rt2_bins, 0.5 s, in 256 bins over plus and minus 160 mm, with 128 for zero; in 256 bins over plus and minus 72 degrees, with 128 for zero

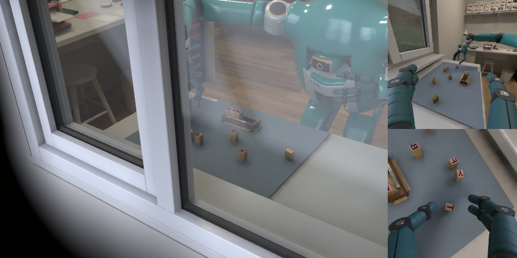R 590 -297 851, 36 36 -86, 87 -46 17, 60, tips 0 -39 145, 12 38 146, -12 38 147. L 481 168 989, 33 -94 -7, -95 -32 -2, 126, tips 0 75 145, 12 -74 147, -12 -74 147. Camera 1596 551 1521, -67 -55 -50, -61 79 -5

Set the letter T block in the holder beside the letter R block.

0 127 127 110 128 128 128 184 128 138 128 128 118 128 128 118 128 128 128 128 128 128 128 0 128 128 128 128 128 128 128 128 128
